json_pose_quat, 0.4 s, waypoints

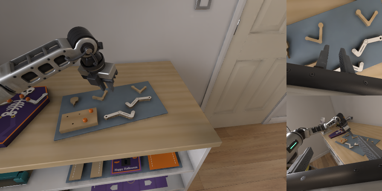R 385 -233 313, 3 100 -7, 99 -4 -11, 110. L 519 247 87, 34 -1 -94, -4 -100 0, 25. Camera 124 18 402, 76 17 -63, 21 -98 0
{"right": {"position": [0.385, -0.233, 0.313], "rotation": [0.501, -0.553, -0.479, -0.462], "gripper": 0.110}, "left": {"position": [0.519, 0.247, 0.087], "rotation": [0.003, 0.984, -0.022, 0.174], "gripper": 0.025}}

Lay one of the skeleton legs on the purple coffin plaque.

{"right": {"rotation": [0.501, -0.553, -0.479, -0.463]}, "left": {"position": [0.539, 0.151, 0.073], "rotation": [0.027, 0.974, -0.143, 0.172]}}
